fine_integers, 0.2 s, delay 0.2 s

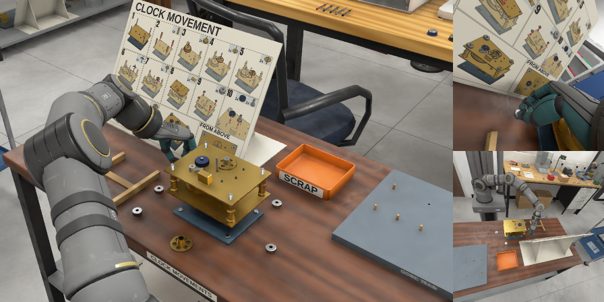R 499 356 39, 5 -4 -100, 82 -57 6, 2, tips 13 32 104, 21 46 106, 6 47 106. Base. Camera -143 -296 702, 63 52 -57, 63 -78 -1
49938,35588,3938,27325,14233,311,184,1314,3191,10436,2053,4584,10578,565,4686,10565,0,0,0

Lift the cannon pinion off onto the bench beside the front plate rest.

49945,35724,2564,27327,14267,359,0,1322,3445,10334,1983,4395,10496,561,4578,10527,-6,-6,0
